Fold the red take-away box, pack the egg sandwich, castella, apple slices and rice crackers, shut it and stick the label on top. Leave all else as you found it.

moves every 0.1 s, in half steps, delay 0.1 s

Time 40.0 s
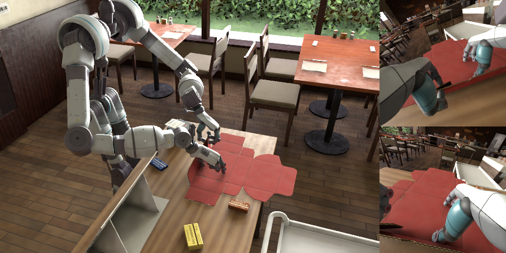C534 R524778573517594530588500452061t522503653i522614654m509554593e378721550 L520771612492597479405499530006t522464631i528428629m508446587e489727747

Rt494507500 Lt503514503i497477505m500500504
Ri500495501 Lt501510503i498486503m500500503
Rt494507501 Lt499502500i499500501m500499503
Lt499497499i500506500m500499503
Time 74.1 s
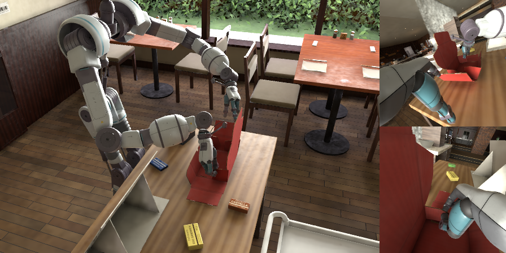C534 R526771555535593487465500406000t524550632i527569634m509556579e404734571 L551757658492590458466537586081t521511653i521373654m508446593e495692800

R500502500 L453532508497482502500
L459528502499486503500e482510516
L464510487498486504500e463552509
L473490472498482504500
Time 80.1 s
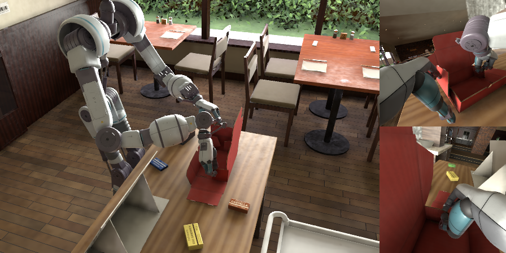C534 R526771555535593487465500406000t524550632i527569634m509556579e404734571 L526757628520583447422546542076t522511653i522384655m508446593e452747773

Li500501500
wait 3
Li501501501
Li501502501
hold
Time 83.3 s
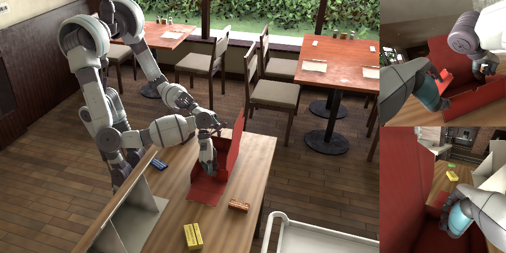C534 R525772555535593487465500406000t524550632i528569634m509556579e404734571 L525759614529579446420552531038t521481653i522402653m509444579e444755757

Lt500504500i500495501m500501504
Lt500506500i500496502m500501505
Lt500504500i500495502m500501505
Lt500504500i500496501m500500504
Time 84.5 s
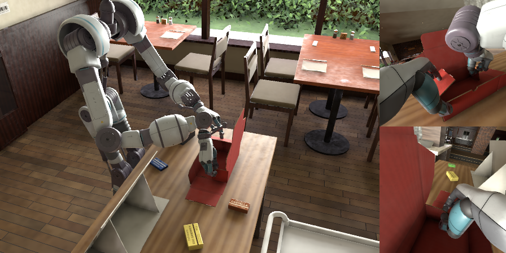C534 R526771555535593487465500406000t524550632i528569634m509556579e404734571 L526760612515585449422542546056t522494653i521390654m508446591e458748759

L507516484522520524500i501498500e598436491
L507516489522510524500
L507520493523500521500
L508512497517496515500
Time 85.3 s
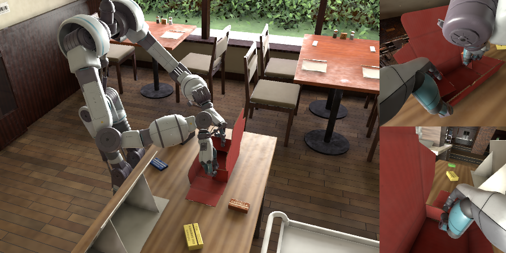C534 R525772555535593487465500406000t524550632i528569634m509556579e404734571 L527764610493594466420516558059t522496653i522387655m508446593e479735754

Lt500488500i500511500m500500497
Lt500481500i501518500m500501496
Lm500500496
Lt501488499i501512499m500500496
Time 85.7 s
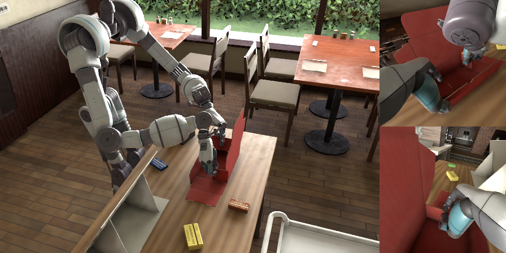C534 R526772555535593487465500406000t524550632i528569634m509556579e404734571 L527765610493594466420516558040t521483653i522400655m508446590e479735754

Lt501496499i500504499m500500496
Lt500501499i499498499m500500496
Lt497502499i499496500m500500497
L499502503502502499500t497504500i499494501m500500499
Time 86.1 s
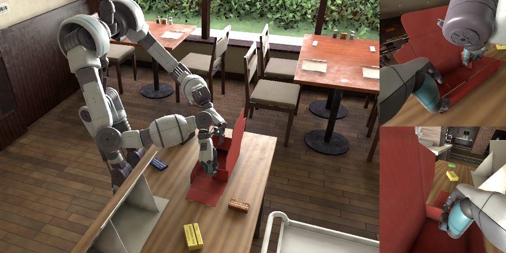C534 R526771555535593487465500406000t524550632i528569634m509556579e404734571 L527764610493594466420515558034t522480652i522405654m508446584e479735754

L500502507501506497500t500505501i499495501m500500504
L502504511501514494500t501510501i499491500m500500508
L506506513502520492500t501506500i499495499m500499508
L508506514503526489500t501507500i500493499
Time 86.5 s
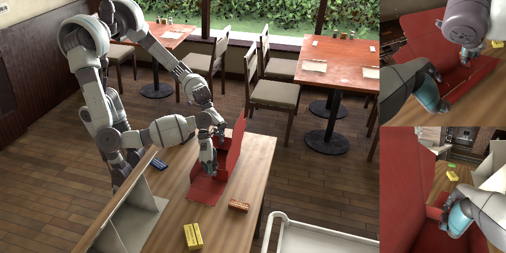C534 R526771555535593487465500406000t524550632i528569634m509556579e404734571 L527765611494594467425517564046t521488653i522396655m508446590e480734756

L510506515503532489500t501501500i500497500m500500502
L512506516501534487500t500503500i499494500
L515506517503536486500t500499500i500499500
L517506515503536486500t500503500i500497500
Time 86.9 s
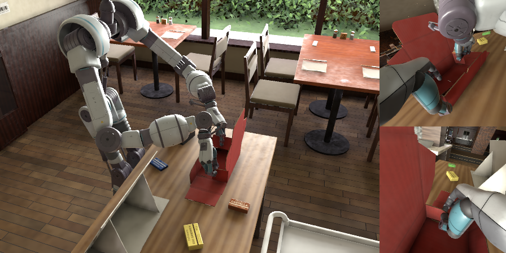C534 R526771555535593487465500406000t524550632i528569634m509556579e404734571 L529766615496595470443523579053t521491653i521390655m508446593e487727762

L518504514503536486500t500502500
L518506514501538487500t500505500i499496500e547438515
L520504513501538487500t500502500i499499500e549436510
L524502511503536486500t500504500i499497500
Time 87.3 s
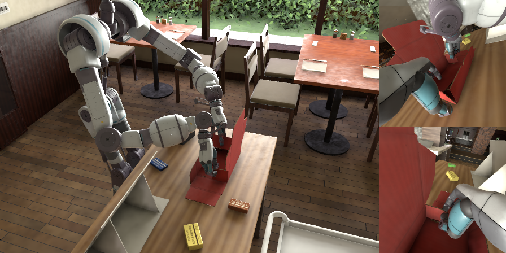C534 R526771555535593487465500406000t524550632i528569634m509556579e404734571 L533767618499596472468526591059t521495653i522385654m508446593e495716766

L523502507503536486500t500507500i499494500
L524502504503536486500t500510500i499491499
L524500501503538486500t500511500i500489498
L524498497503538486500t500510499i501489497
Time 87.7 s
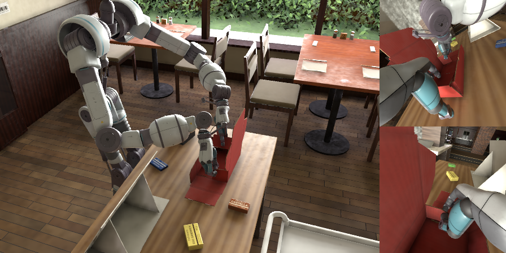C534 R526771555535593487465500406000t524550632i528569634m509556579e404734571 L538767619503597474495526596073t521504653i521376654m508446593e503706766

L523498495503536486500t500508499i501490497
L522496493504534488500
L521498496503532489500i501500499
L516498495502526492500i501504501
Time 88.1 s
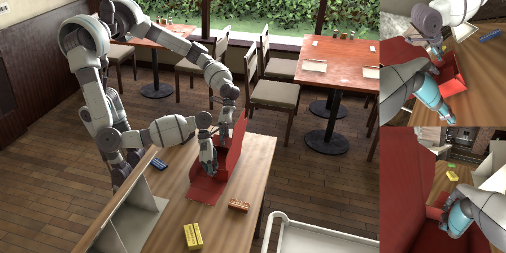C534 R526771555535593487465500406000t524550632i528569634m509556579e404734571 L542766619506597475522523595089t521514652i521364650m508446593e506703760

L512500497502518492500i501505501
L506498499501510494500i500507503
Li500509503
Li500511504
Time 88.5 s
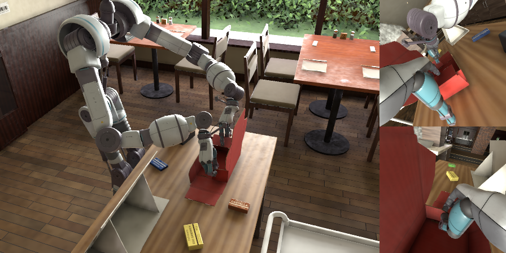C534 R526771555535593487465500406000t524550632i528569634m509556579e404734571 L544766618507596474534522592087t521514652i522367651m508446593e507703756

L503504501503500501500i501512504
L503504501i501513504
Li501513503
Li501513503
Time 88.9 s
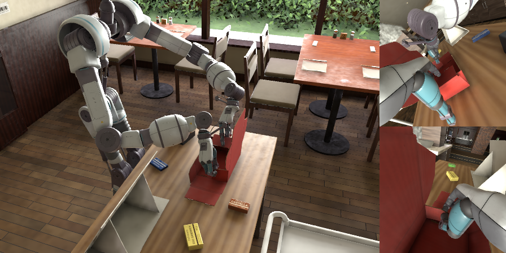C534 R525771555535593487465500406000t524550632i528569634m509556579e404734571 L544765618507596474534522591084t521514652i522374654m508446593e507703755

hold
Li501510502
Li501511502
hold
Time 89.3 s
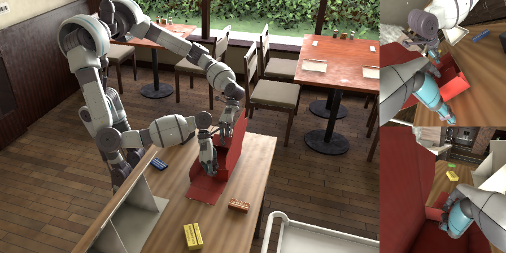C534 R525771555535593487465500406000t524550632i528569634m509556579e404734571 L544765618507596474534522591081t521513652i522377654m508446593e507703755

Li501510502
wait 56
Rt504517491i504482487
hold
hold
hold
hold
Li499492498
hold
Li500494499
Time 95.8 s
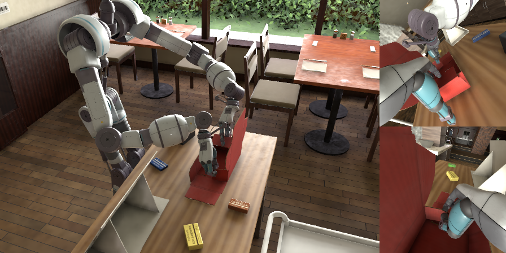C534 R525771555535593487465500406000t524550632i528569634m509556579e404734571 L544765618507596474534522591082t521513652i522377654m508446593e507703755

hold
hold
hold
hold
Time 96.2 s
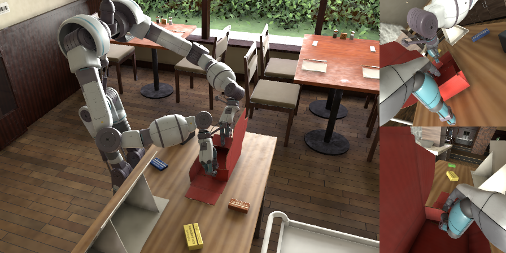C534 R526771555535593487465500406000t524550632i528569634m509556579e404734571 L545766618507597475534521592085t521513652i522371653m508446593e507703755

hold
hold
Li500498499
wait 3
Li500497499
Li500496499
hold
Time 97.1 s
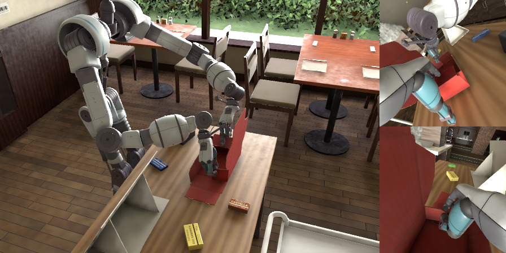C534 R526771555535593487465500406000t524550632i528569634m509556579e404734571 L544766618507597475534521592085t521513652i521371653m508446593e507703755

Lt500498501i500501500
L504500495500502500500
L506500491500506500500t500496501
L505502492i500505502
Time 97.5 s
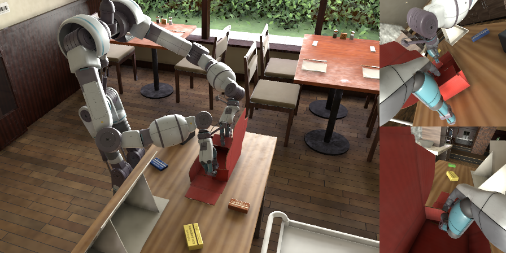C534 R526771555535593487465500406000t524550632i528569634m509556579e404734571 L545766618507597475535521591084t521512652i521371652m508446593e507703755

L501502494t500496501i500511503m500500499
L500502496498500501500t500490503i500517504m500500497
Lt501483504i501523504m500501496
L502504499t501473503i502531502m500500496
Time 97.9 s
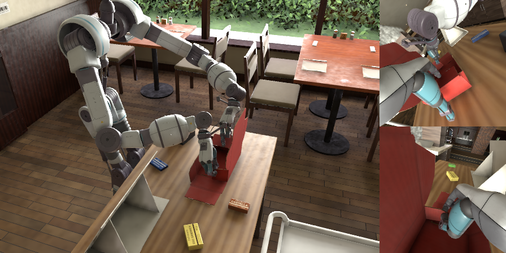C534 R526771555535593487465500406000t524550632i528569634m509556579e404734571 L545765616506596473536523590071t521504655i521379655m509446591e507703753

L502504499t501473502i503533501m500500496
L500506500500500500500t500480500i502529500m500500496
L501510502t500489499i502524499m500500496
L502512503t500494499i502521498m500500496
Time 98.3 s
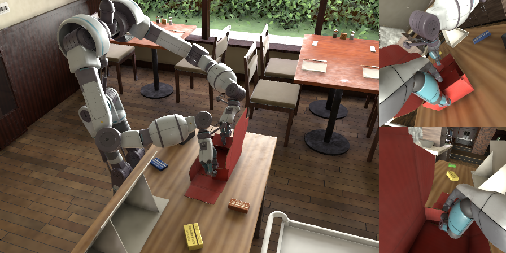C534 R525771555535593487466500406000t524550632i528569634m509556579e404734571 L544764615505596472536525590031t522474657i521398657m509446586e506704752

Lt500498499m500500496
L502512503502500499500t499512496i500503497m500499508
Lt499517495i500499497m500501509
Lt500517497i501496497m500499508
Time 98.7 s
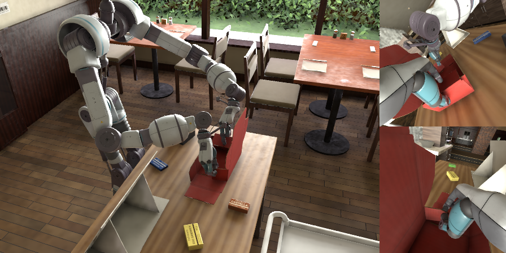C534 R525771555535593487466500406000t524550632i528569634m509556579e404734571 L544765615505595471536525590034t522476654i520399655m509446588e506705752

L503506501t500512500i501494499m500499503
Lt500509501i501491500
Li501492500m500500501
hold
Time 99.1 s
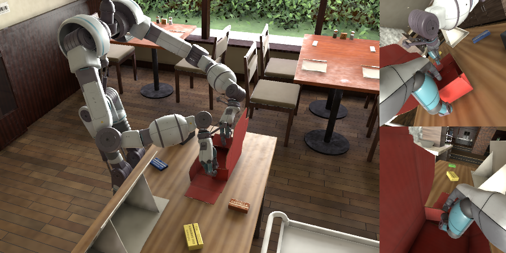C534 R526771555535593487466500406000t524550632i528569634m509556579e404734571 L545765616506596472536525590056t521493653i521389654m509445593e506705753

Li501498501
hold
Li500501501
L501502497i500502501
Li500503500
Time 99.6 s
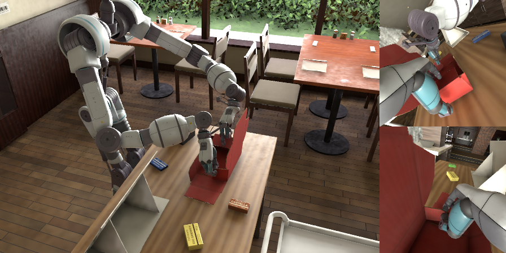C534 R526771555535593487466500406000t524550632i528569634m509556579e404734571 L545765615506596472536524590059t521495653i522385654m509446593e506705753

Li500503500
Li500503500
L502502499t500498500i499503500
L501502494498502501500
L500502493t500495500i500507501m500500498
L499502494498502501500t501491500i501511501m500501496
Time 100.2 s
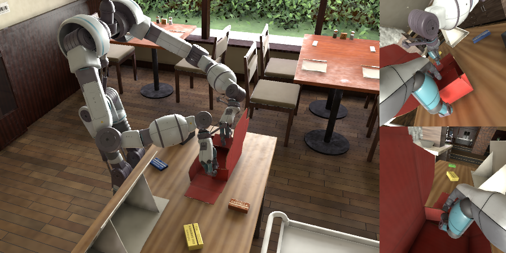C534 R526771555535593487466500406000t524550632i528569634m509556579e404734571 L545765615506596471537525590057t521494653i521388654m509446593e506705752

L501502497t500491500
L501504497498500501500t500491500i501510500m500500496
L501504497i501509500m500500496
L501502497498500501500t500493499i501511499m500500496
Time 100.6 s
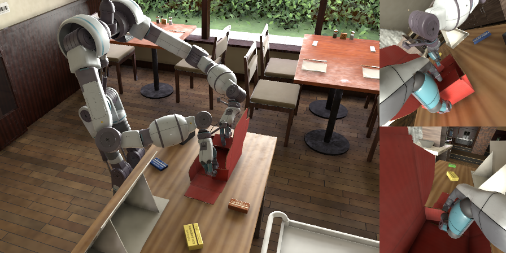C534 R526771555535593487466500406000t524550632i528569634m509556579e404734571 L544765613505595470537526589043t522484653i522396655m509446589e506706751

L501502497498500501500t500499500i500506500m500500496
Lt500497500i500507500m500500497
L499504498498500501500t500497500i500507500m500499498
L500504496m500499500
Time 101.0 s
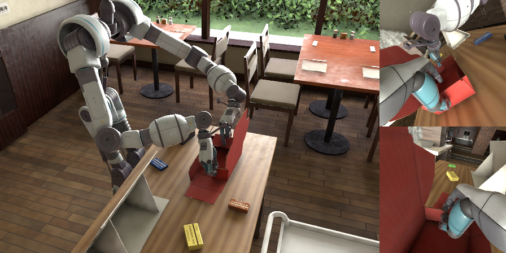C534 R526771555535593487466500406000t524550632i528569634m509556579e404734571 L544765613504595468537528588036t522479653i521401655m509446583e505706751

L500506496t500496500i501507499
L500506496503500501500i501507499
L500508496504500500500t501495499m500500501
L500510496508500497500
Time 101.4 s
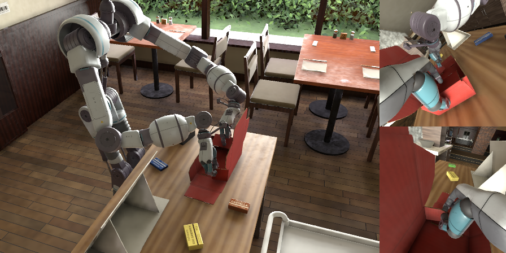C534 R526771555535593487465500406000t524550632i528569634m509556579e404734571 L544765612503595468537529588032t521477653i521404655m509445583e505707750

L500512496510500496500e510484494
L500514500510500496500t500497500i501507500e510484494
L501514502510500496500t500497500i501506500m500500501e508486495
L503508501511500495500t500496500
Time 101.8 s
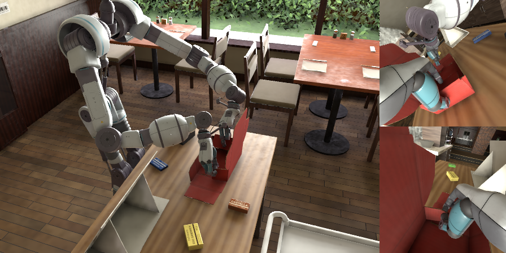C534 R525771555535593487465500406000t524550632i528569634m509556579e404734571 L544767612505596473537523590028t522475652i522407654m509445584e507704749

L501508502511500495500i501506499
L502508503510500496500t500497500
L503508505510500496500i500506499
L503506505508500497500t500498500
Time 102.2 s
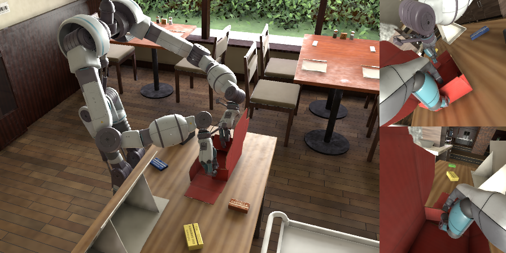C534 R525771555535593487466500406000t524550632i528569634m509556579e404734571 L544768613508597479538516591024t522471652i522408654m509445585e508702747

L504504507505500497500i501506500
L504502507505500497500
L504502507t500498500i501507500m500500499
L503502505506500499500t500498500i501507499
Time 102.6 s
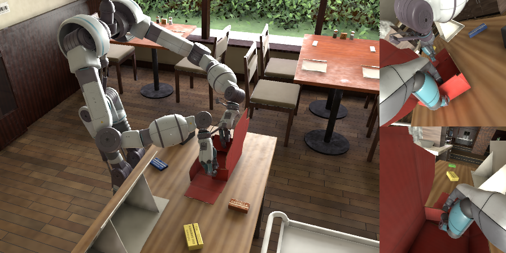C534 R525771555535593487466500406000t524550632i528569634m509556579e404734571 L544769614510598483538512592022t522469653i522409655m509445585e509700747

Lt500497500i501507499
Li501507499
Lt500498500m500500501
hold
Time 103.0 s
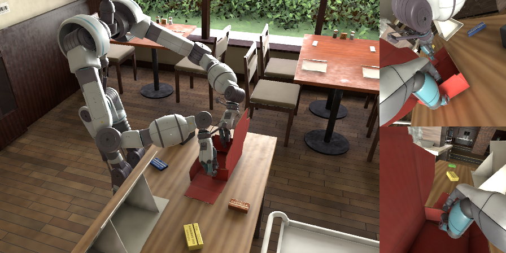C534 R526771555535593487466500406000t524550632i528569634m509556579e404734571 L545769614511598486538509592018t522467653i522412654m509445584e510699746

Lt500498499i501506499
Li501507499
Lt500499500
hold
hold
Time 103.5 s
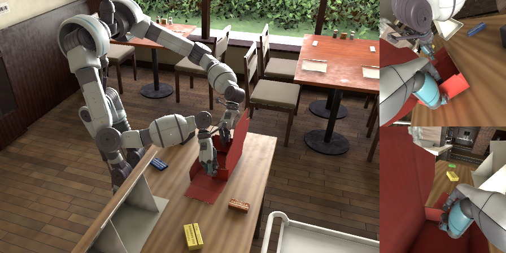C534 R526771555535593487466500406000t524550632i528569634m509556579e404734571 L544769614511598486538509592015t522464652i522413654m509445585e510699746

hold
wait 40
L503500505
Lm500500501
Lm500501502
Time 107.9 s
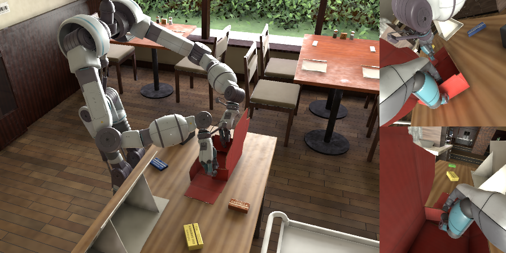C534 R526771555535593487466500406000t524550632i528569634m509556579e404734571 L544769614511598486538509592015t522464652i523414654m509445585e510699747

L502502503
Lm500500502
hold
hold
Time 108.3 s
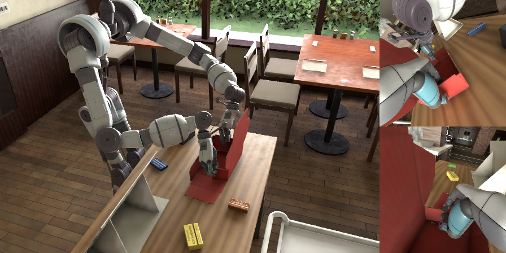C534 R526771555535593487466500406000t524550632i528569634m509556579e404734571 L545769615511598486538509592015t522465652i522413654m509446587e510699747

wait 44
Lt499501500i500504499m500500502
Lt499505501i500501500m500500503
Lt499507501i500499500
Li500499500m500500503
Lt500504500m500500503
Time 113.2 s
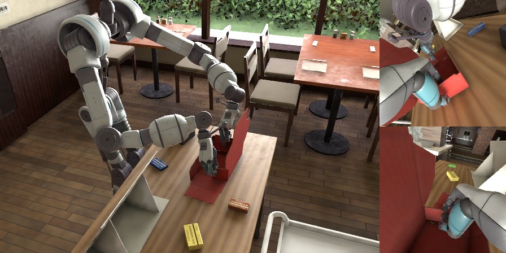C534 R526771555535593487466500406000t524550632i528569634m509556579e404734571 L545769615511598486538509592021t521470653i522411655m509446590e510699747

L502502499t500498500i499500500
Lt500494500i500501500
Lt500495500i500501500
Lt500495500i500501500
